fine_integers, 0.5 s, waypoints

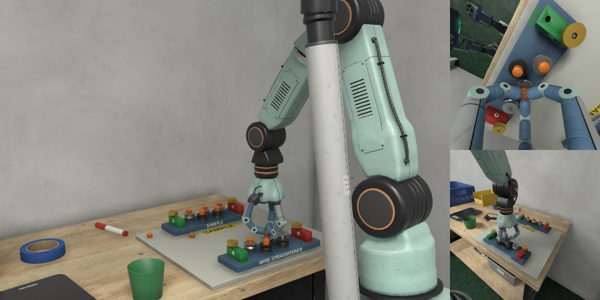R 309 38 64, 0 0 -100, 100 3 0, 10, tips 0 -14 132, 10 5 132, -12 7 132. Base. Camera -599 803 509, 80 -57 -19, -58 -81 -2
30899,3766,6368,-21834,-22572,-20,1016,0,-1369,13215,1044,541,13220,-1191,696,13211,0,0,0

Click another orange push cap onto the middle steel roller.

30891,3760,5125,-21837,-22574,-30,0,0,-420,12542,-201,-104,12252,-96,-249,12245,-1,9,2
